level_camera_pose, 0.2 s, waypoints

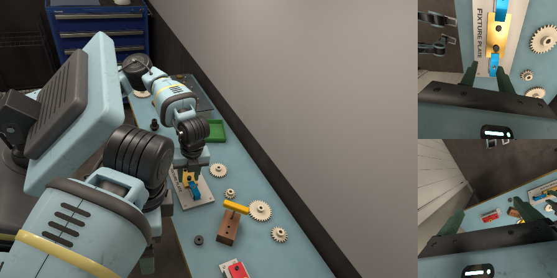R -60 468 242, 0 100 0, -19 0 98, 110. L 12 691 564, -1 100 0, 97 1 24, 42. Base. Camera 777, 8 67 74, 99 -11 0
R485617310500600500481500598110 L503673391499600500597501524042 B500500500

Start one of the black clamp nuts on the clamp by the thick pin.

L506673378500600500599500517042
